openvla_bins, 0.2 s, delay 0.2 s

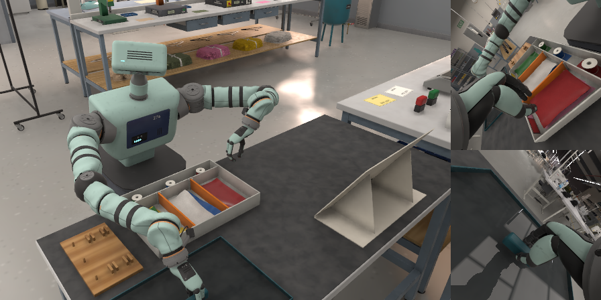R -80 387 983, 1 87 50, 64 38 -67, 12, tips 13 27 104, 16 51 106, 4 52 105. L 38 22 1342, 0 87 49, 78 -31 55, 17, tips 12 -24 104, 18 -54 105, 3 -55 105. Base. Camera 856, 0 -87 -50

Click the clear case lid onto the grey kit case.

127 120 124 128 128 128 1 128 128 128 128 128 128 128 128 128 128 128 128 128 128 128 55 128 128 128 128 128 128 128 128 128 128 128 128
